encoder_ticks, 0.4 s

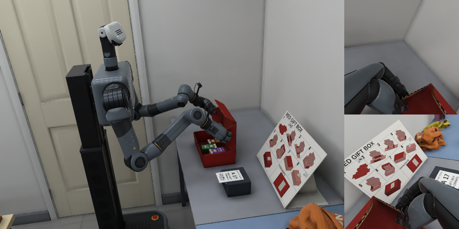R joints 5 12 -27 115 -12 -73 120, 589 -117 975, 58 59 -57, 46 -81 -37, 4, tips 14 37 123, 24 55 124, 6 60 125, -14 59 123. L joints 2 13 -25 118 -13 -75 121, 579 150 975, 62 -54 -57, -39 -84 37, 3, tips 14 -34 123, 24 -52 125, 6 -57 125, -13 -57 123. Torso joints 715. Base. Camera 257 -1491 1770, 4 90 -43, 99 -8 -8
2109,2190,1739,3356,1912,1213,3415,4,14,37,123,24,55,124,6,60,125,-14,59,123,2074,2196,1767,3388,1895,1200,3429,3,14,-34,123,24,-52,125,6,-57,125,-13,-57,123,715,0,0,2048

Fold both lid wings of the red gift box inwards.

2127,2187,1711,3350,1921,1160,3503,0,15,36,123,24,57,124,6,60,125,-14,59,123,2094,2199,1736,3379,1901,1148,3519,0,15,-35,124,24,-54,125,6,-56,125,-14,-57,123,715,0,0,2048
